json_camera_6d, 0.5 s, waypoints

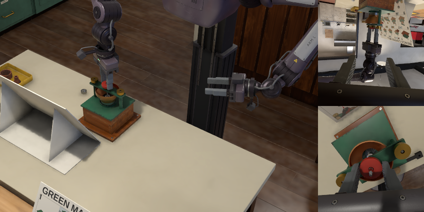R -190 -85 1702, -3 77 63, -51 -56 66, 39. L 177 -70 1627, -97 -6 22, -21 61 -76, 53. Base. Camera 1200, 3 -77 -63
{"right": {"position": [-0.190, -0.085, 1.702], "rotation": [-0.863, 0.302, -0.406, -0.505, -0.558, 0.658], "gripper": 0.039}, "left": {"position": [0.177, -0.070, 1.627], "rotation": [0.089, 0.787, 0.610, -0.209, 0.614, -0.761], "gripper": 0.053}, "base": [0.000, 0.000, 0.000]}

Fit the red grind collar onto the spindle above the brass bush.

{"right": {"position": [-0.190, -0.085, 1.701], "rotation": [-0.864, 0.301, -0.405, -0.503, -0.558, 0.660], "gripper": 0.056}, "left": {"position": [0.176, -0.070, 1.628], "rotation": [0.095, 0.786, 0.611, -0.207, 0.616, -0.760], "gripper": 0.053}, "base": [0.000, 0.000, 0.000]}
